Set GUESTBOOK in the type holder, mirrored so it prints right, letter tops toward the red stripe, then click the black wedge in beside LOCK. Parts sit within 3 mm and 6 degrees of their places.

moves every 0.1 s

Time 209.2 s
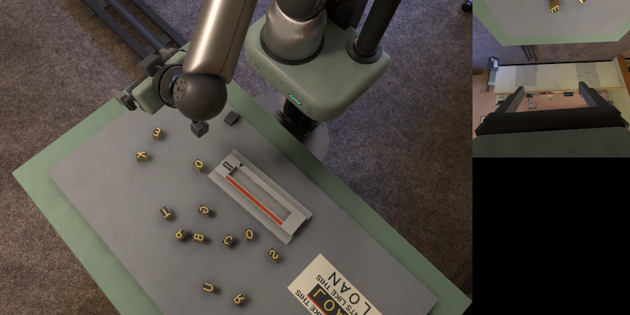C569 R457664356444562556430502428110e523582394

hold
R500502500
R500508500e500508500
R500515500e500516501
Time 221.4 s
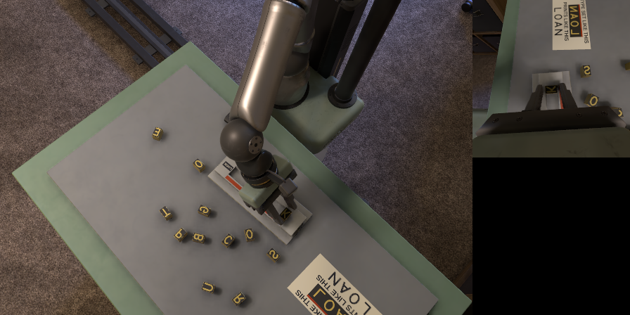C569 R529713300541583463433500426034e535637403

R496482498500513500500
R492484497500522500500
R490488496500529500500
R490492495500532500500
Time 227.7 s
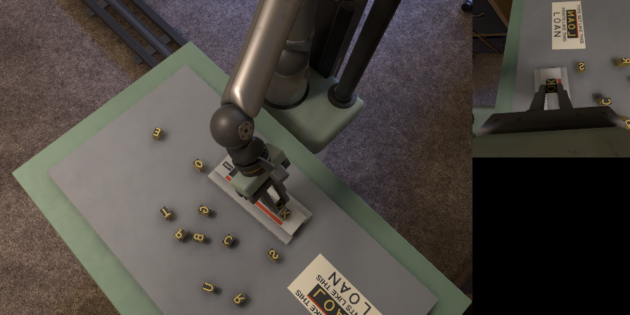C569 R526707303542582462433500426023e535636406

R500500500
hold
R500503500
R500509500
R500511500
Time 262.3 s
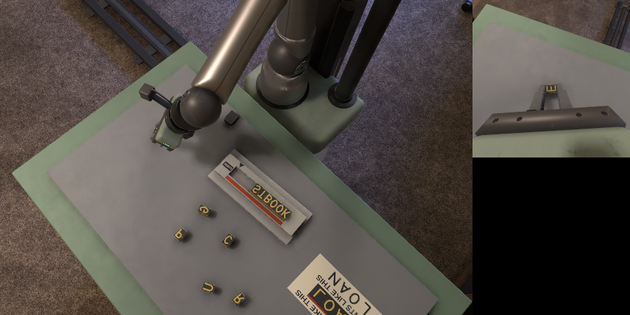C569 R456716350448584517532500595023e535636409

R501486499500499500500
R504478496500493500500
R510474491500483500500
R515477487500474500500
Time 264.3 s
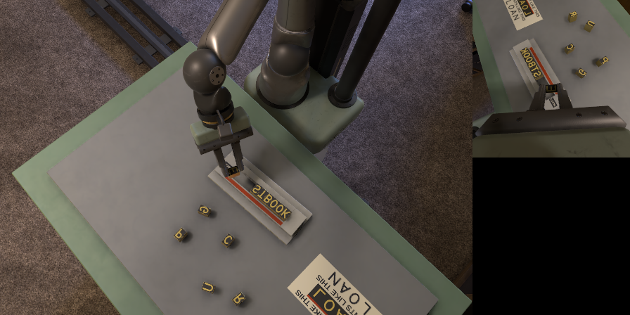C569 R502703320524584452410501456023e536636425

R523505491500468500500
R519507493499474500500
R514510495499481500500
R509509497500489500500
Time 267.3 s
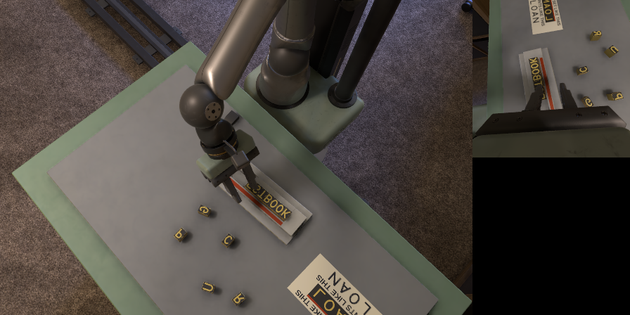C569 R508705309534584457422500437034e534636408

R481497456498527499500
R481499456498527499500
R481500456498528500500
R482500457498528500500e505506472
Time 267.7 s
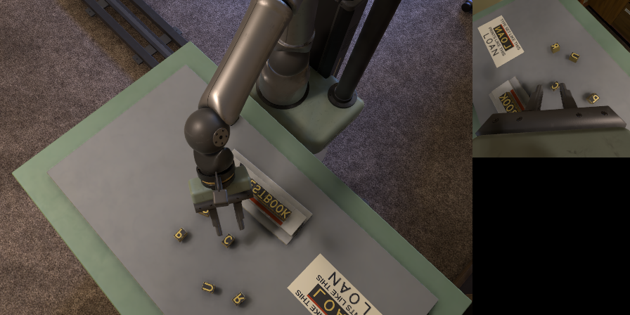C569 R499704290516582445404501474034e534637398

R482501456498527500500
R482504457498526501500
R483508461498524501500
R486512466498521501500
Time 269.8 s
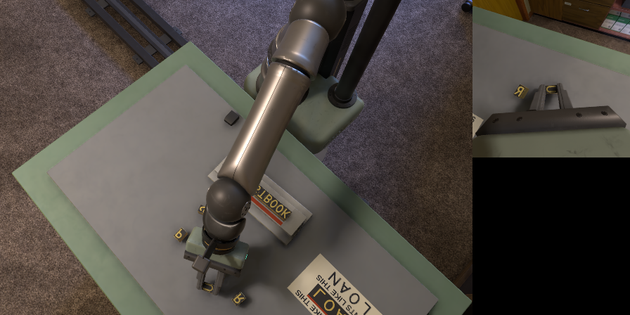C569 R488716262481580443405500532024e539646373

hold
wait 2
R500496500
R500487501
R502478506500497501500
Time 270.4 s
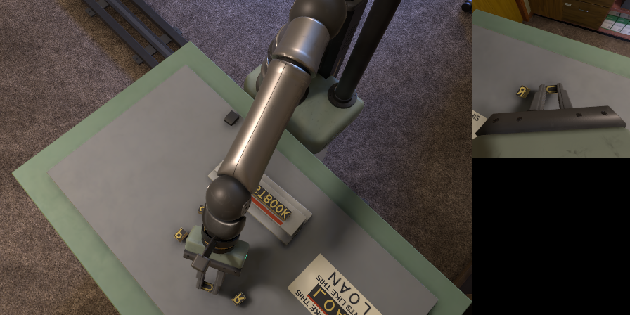C569 R488712263481580443405500532023e539645374

R505472515500491501500
R509474526500485500500
R512482537500479499500
R515490543500475499500
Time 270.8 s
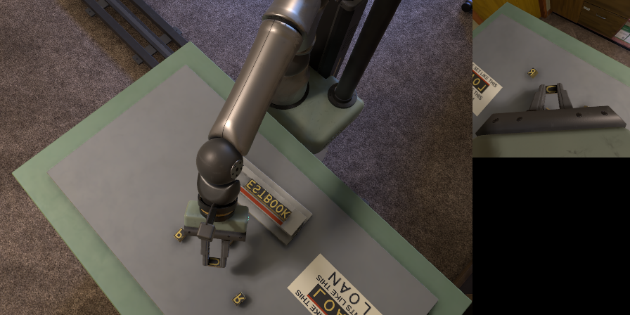C569 R493703276496580440400500506023e536640388

R516495546500473500500
R516499546500472500500
R516500546500473500500
R516501547501473500500
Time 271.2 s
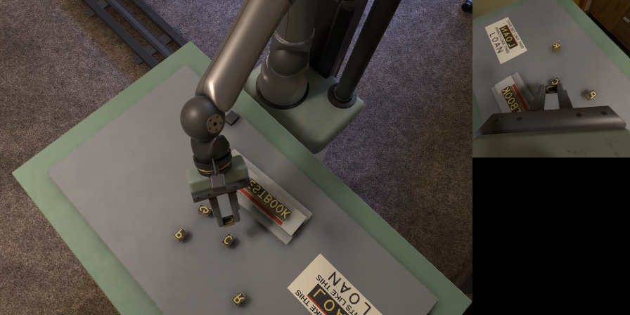C569 R500702296520579443406499466023e534637404

R516501547501472500500
R515504545501473499500
R514506541501476499500
R511509533500480500500
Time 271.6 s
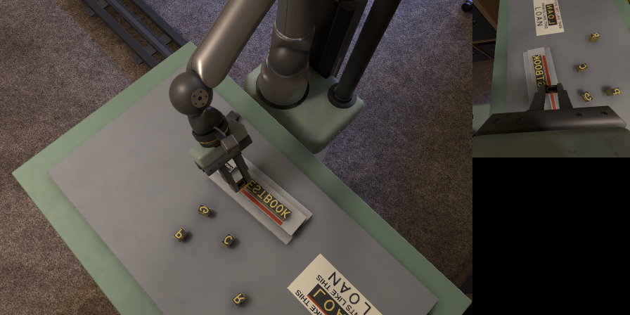C569 R506703315540579455426499433023e534636412

R507512522500487500500
R504511512501493500500
R501506505501497500500
hold
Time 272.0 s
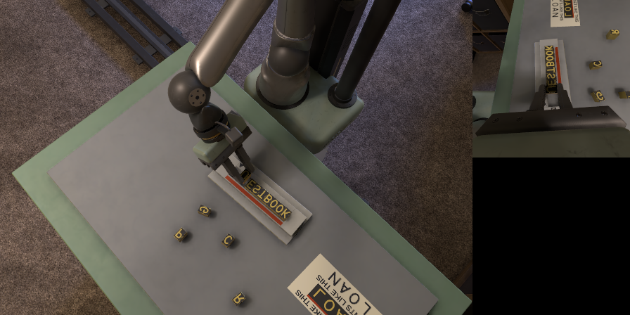C569 R508707320545580459433500426023e534636413

hold
hold
R501505499
R501510499
R500511499
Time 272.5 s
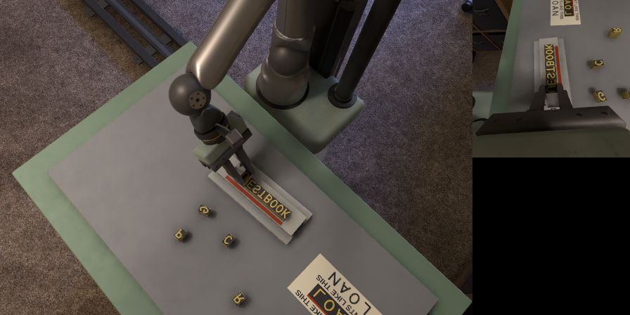C569 R508709319545580459433500426023e534636412

R500509500
R500508500
R500506500
R501504499
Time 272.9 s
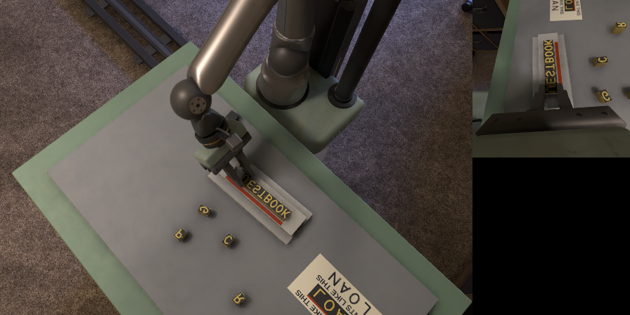C569 R508713319545580459433500426023e534636411

R502502498
hold
hold
R500500500500500500511
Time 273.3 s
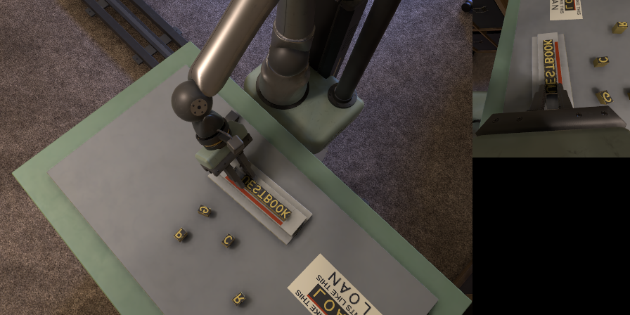C569 R508714319545580459433500426023e533636410

hold
hold
hold
R500499500
R500492500500501500500
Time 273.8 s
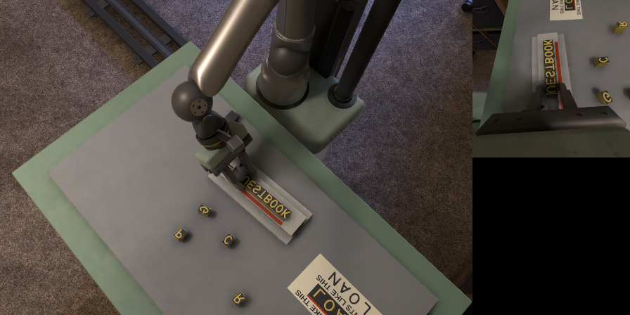C569 R508713319545580460433500426034e534636410

R498484498500504500500
R492481494500512500500
R486482490501521500500
R481486487501529501500e501500518
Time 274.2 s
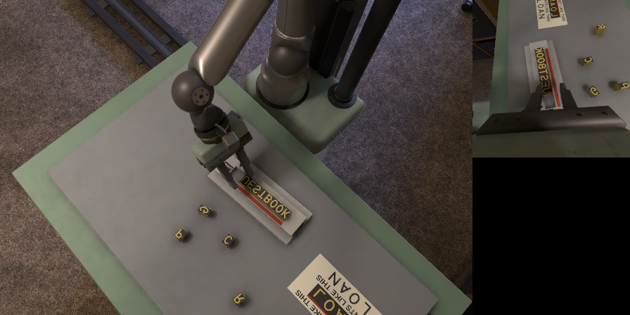C569 R505706316537580453420501439034e535636415

R478492485501533501500
R478496485501534500500
R478499484501535500500
R478502485501535501500
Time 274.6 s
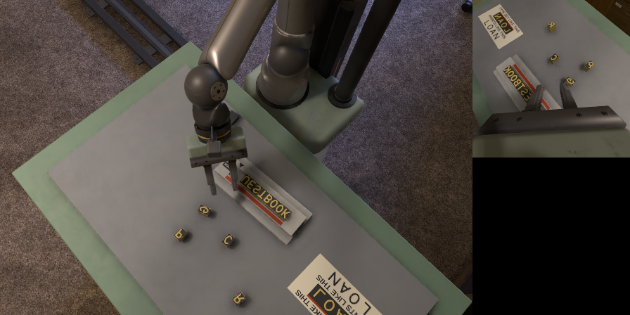C569 R496704310512581443402501480034e535636419

R479504485501533501500
R481507487501529500500
R484511489501525499500
R489514492501518499500
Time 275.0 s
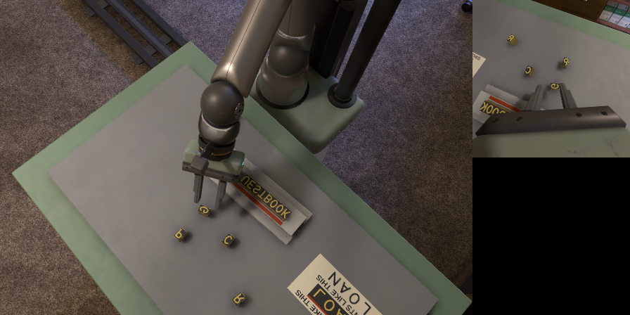C569 R487707304483582446405500531034e536636414

R494515495500511500500
R497510498
R499503500500502500500
hold
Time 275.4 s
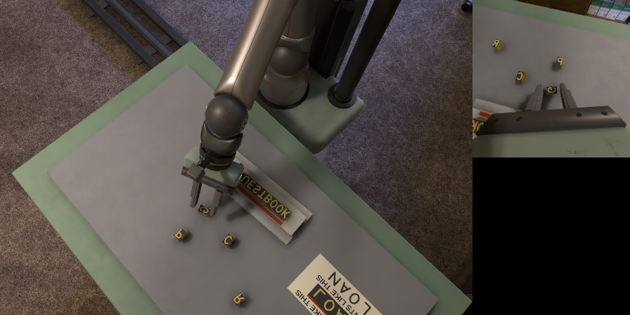C569 R485711302477582448409500541034e536636411

hold
R500506501
R500512501
R500512500
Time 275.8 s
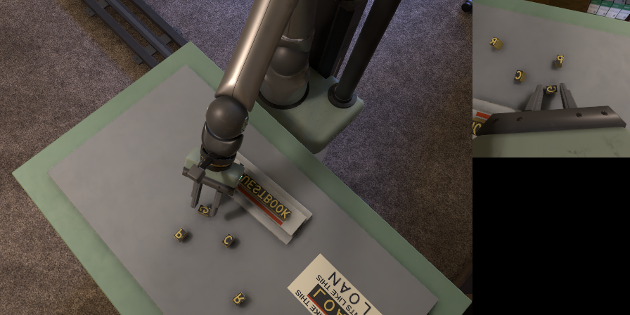C569 R485714303477583448409500541034e535636410

R500508500
hold
R500501500
hold
hold
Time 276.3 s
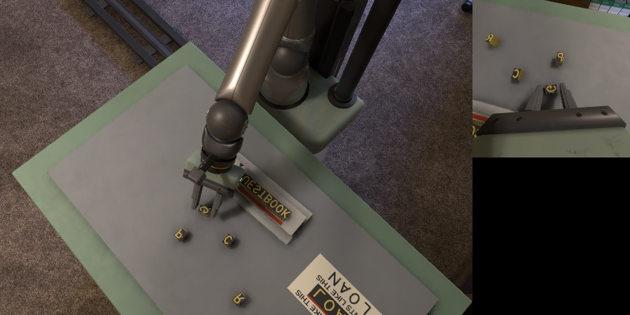C569 R485716303477583448409500541034e535636409

R500500500500500500466
hold
hold
hold
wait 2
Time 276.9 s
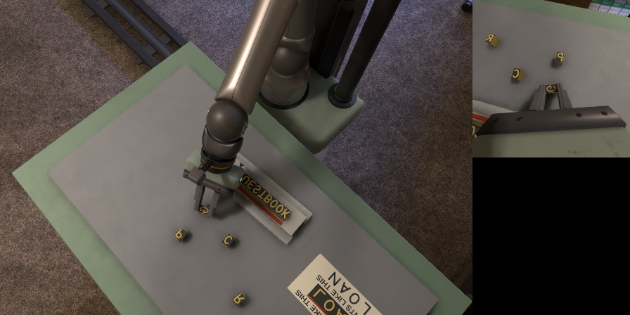C569 R485716302477583448409500541023e535636409

R500495500500499500500
R500486500
R503478503500495500500
R508473508500487500500
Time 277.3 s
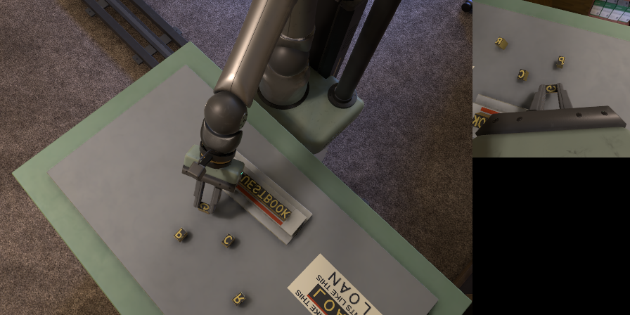C569 R486710303479583448407500537023e536636412

R511476512500478500500
R515483515500472500500
R517490517500468500500
R518495519500466500500
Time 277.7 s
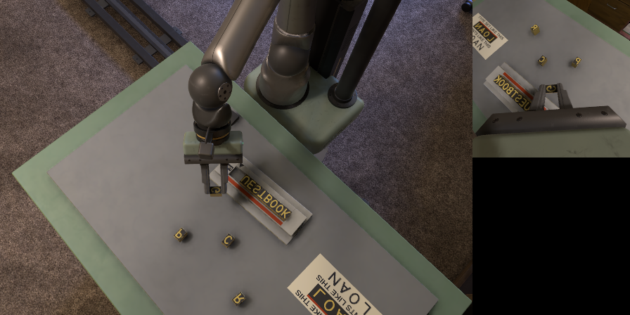C569 R493702311505583444400500492023e536636419

R518499518500466500500
R519501519500466500500
R518504518500466500500
R516506517500469500500
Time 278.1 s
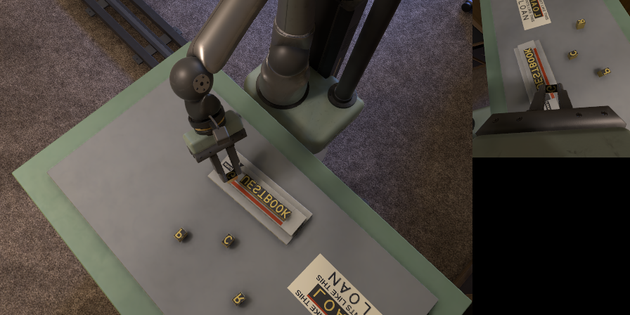C569 R500702318529582451414500449023e535636418

R513509513501475500500
R509512510501482500500
R506510506500489500500
hold
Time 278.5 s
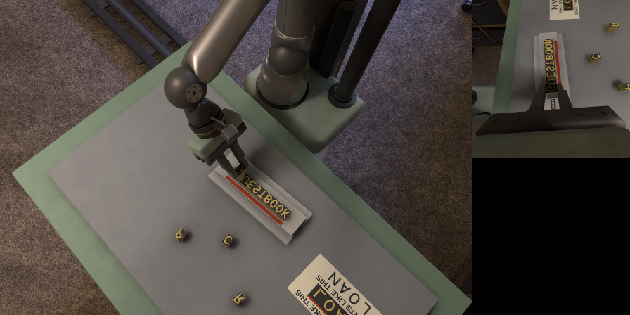C569 R505707322542582462433500426023e534636414

R500501500
hold
hold
R500506500
R499511500
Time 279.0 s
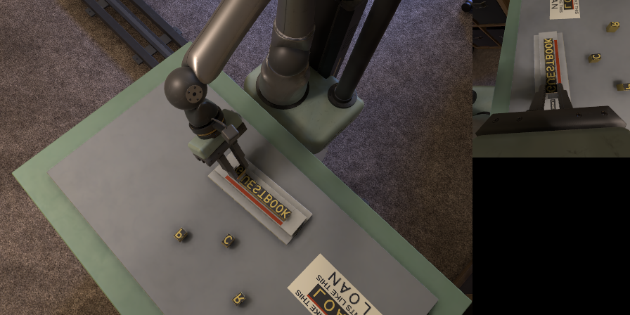C569 R505707322542582462433500426023e534636413

R499511500
R500508500
R500508500
R501507500
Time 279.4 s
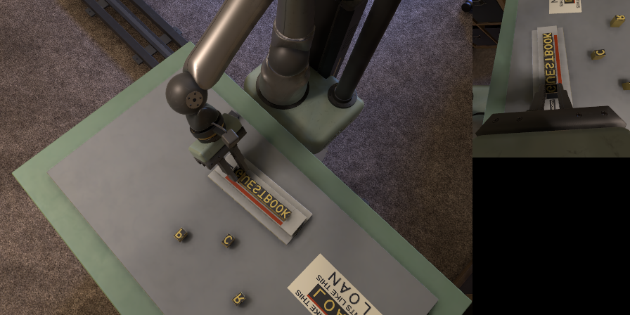C569 R504712322542583462433500426023e534636412

R501505499
R502502498
hold
hold
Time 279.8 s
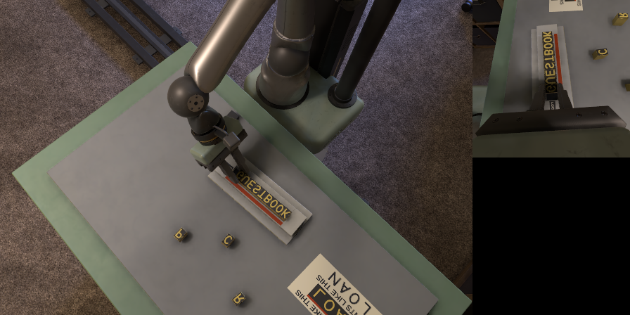C569 R505714322542583462433500426023e533636411

hold
R500500500500500500511
hold
hold
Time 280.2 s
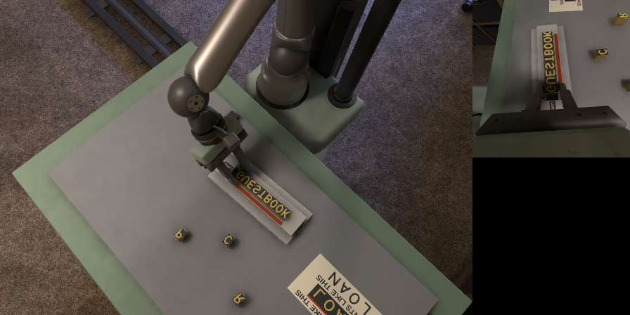C569 R505714322542583462433500426034e533636411

hold
R500491500
R500475500
R500463500
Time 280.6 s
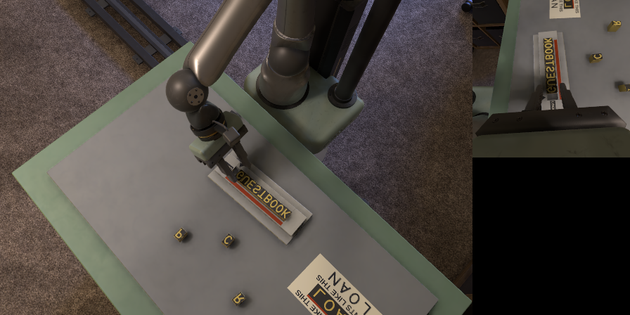C569 R505706322542583462433500426034e534636413

R500461500
R500470500
R500487500
hold
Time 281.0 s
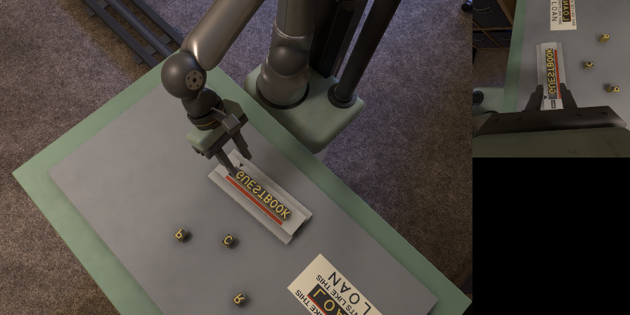C569 R505696322542583462433500426034e534636416

R500500500
hold
B500496500
B500484500
B500468500
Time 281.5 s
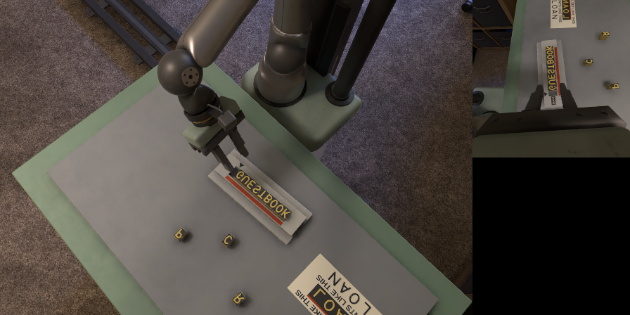C569 R502696325542583462433500426034e533636418

B500455500
B499449500
B499451500
B500459500
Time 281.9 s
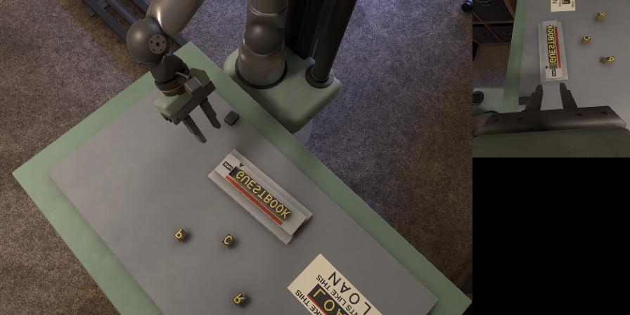C569 R487696341542582462433500426034e518636433

B500473500
B500489500
hold
hold
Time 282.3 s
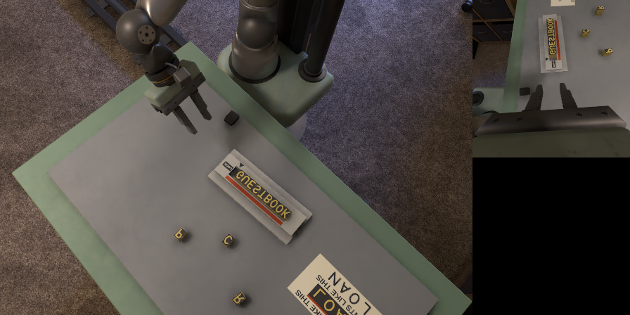C569 R484696345542582462433500426034e513636438

hold
hold
hold
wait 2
Re496500503
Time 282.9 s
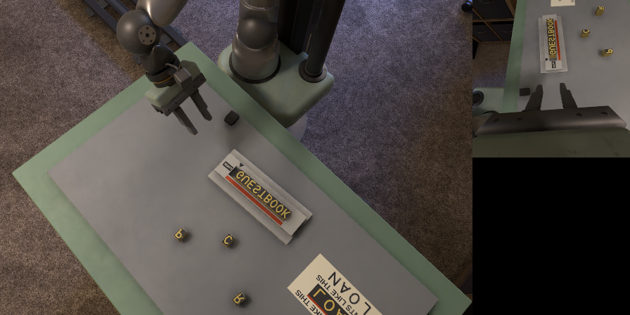C569 R484696344542583462433500426034e514636438

hold
Re495501504
hold
Re493500505
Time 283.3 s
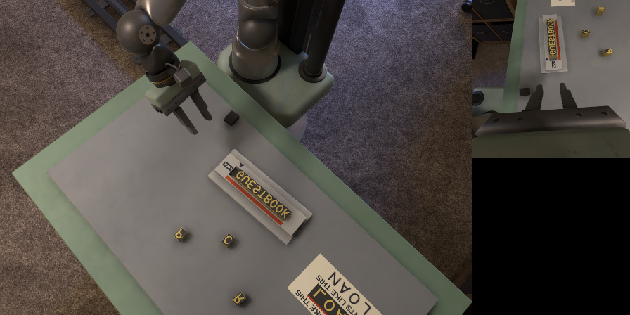C569 R484696344542583462433500426034e511636440

hold
Re491501506
Re489502508
Re488502508
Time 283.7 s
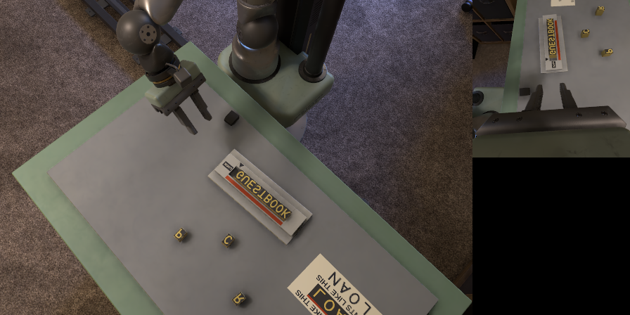C569 R484696344542582462433500426034e507637443

Re487502509
Re484503510
Re482504511
Re479505512
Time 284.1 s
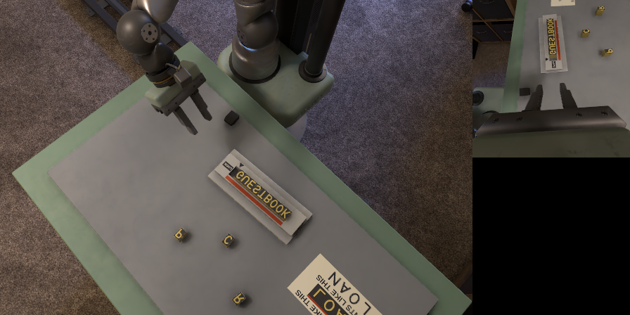C569 R484696344542582462433500426034e501638447

Re476507512
Re474508512
Re472509512
Re471511511
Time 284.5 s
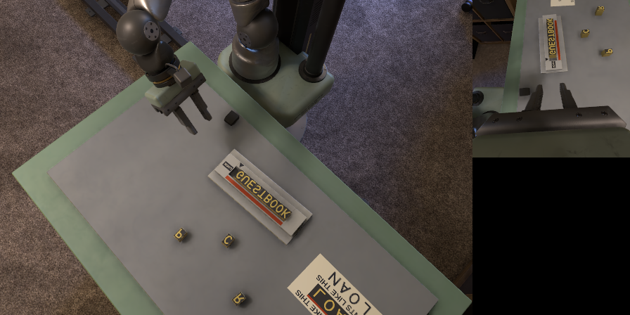C569 R484696344542582462433500426034e489641452

Re471513510
Re471514508
Re471514507
Re471515506
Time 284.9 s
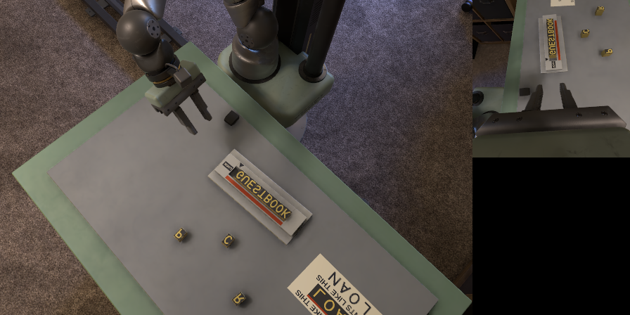C569 R484696344542582462433500426034e476647456

Re471517504
Re472518503
Re472519501
Re472520499
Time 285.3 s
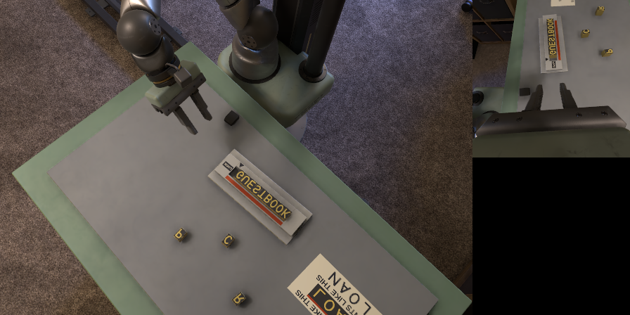C569 R484696344542583462433500426034e463655457

R500500500e473521498
Re473522496
Re475522496
R502500502500504500500e489511502
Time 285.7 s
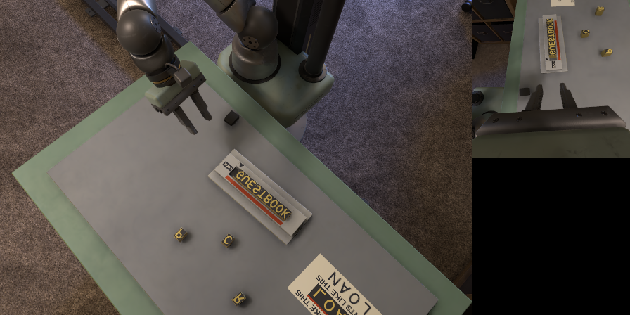C569 R484696344542582462432500427034e452665455

R504501504500510500500e506498512
R507502507499516500500
R508502509499522499500
R511502511499527499500
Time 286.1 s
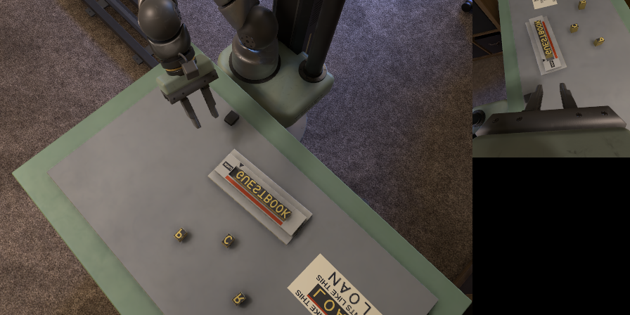C569 R487697348530582450414500449034e459661464

R512504512498531499500
R513504513498533499500e554480531
R512504513499532499500e555483524
R512505513499532500500e557485519
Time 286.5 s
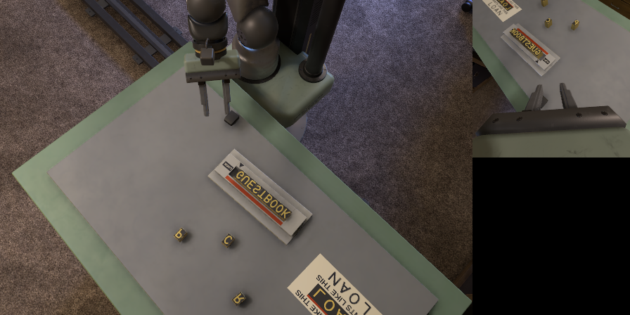C569 R492698353506580441401500490034e483652478

R512506513498533500500e557488514
R512507512498533500500e555490508
R513510512499532500500e550491502
R512515512499530500500e540492496
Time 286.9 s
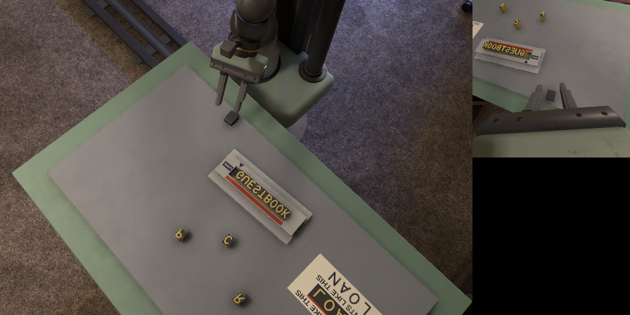C569 R498703359472579445410500544034e507647482

R510519511498527500500e529493492
R507521507499519500500e518495491
R504519504500510500500e507496491
R502512502e500498495
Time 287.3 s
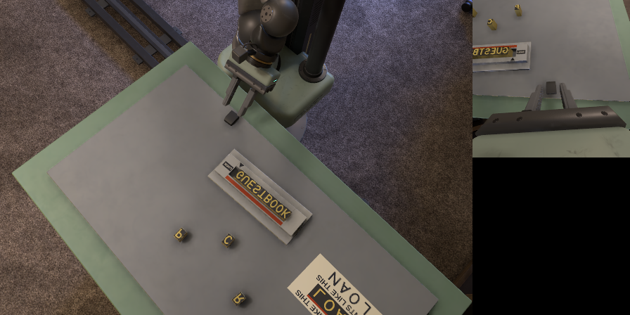C569 R501711362459578452424500565034e516645478

R501504501e498499499
hold
hold
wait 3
R500500499
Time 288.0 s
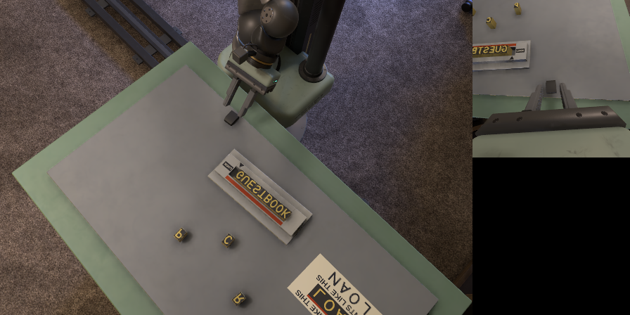C569 R501712362460578452423500564034e516645478

hold
hold
hold
R501505500
R501510500500501500500
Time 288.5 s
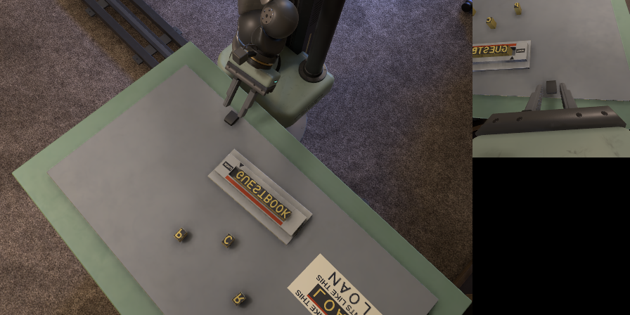C569 R501713362460578452424500564034e516644477

R500513500
R500513501
R500510500
R500507500
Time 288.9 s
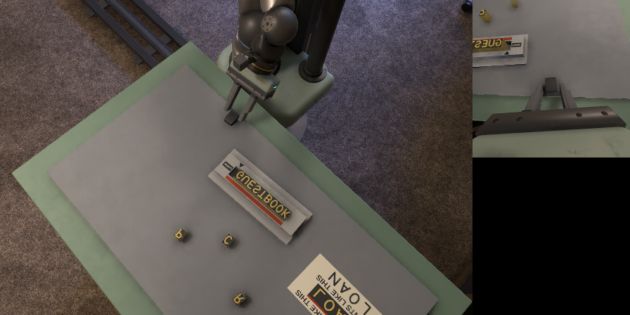C569 R501718362459578452424500565034e517644475

hold
hold
hold
R500500500499500500466
hold
